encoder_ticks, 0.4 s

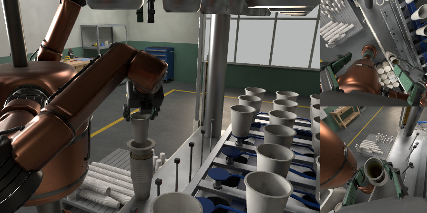R joints -9 91 41 130 143 -75 -37, 348 -270 158, 9 74 -67, 99 -13 0, 66. L joints 153 32 -102 59 155 -109 60, 431 -32 437, 0 0 -100, 0 -100 0, 138. Torso joints 676. Camera 159 -1054 455, 29 90 -32, 95 -31 0
1950,3079,2517,3532,3671,1191,1628,66,3793,2412,889,2722,3806,807,2728,138,676

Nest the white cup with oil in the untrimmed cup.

1914,3053,2479,3566,3622,1226,1598,64,3793,2408,891,2709,3806,798,2726,138,672
